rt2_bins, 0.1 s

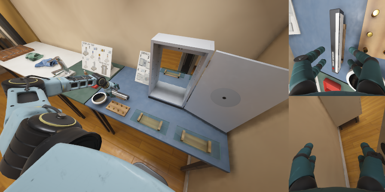R -76 -239 616, -89 -22 -40, -1 89 -46, 112, tips 19 -66 131, 19 66 131, -19 66 131, -19 -66 131. L 476 532 889, 42 3 -91, -90 -8 -42, 57, tips 19 36 131, 19 -37 132, -19 -37 132, -19 37 131. Base. Camera 119 41 1479, 56 32 -76, 50 -87 0

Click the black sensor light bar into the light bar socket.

0 128 128 128 128 128 128 0 128 128 128 128 128 128 128 128 128 128 128 128 128 128 128 128 128 128 167 128 128 128 128 128 128 128 128 128 128 128 128 128 128 128
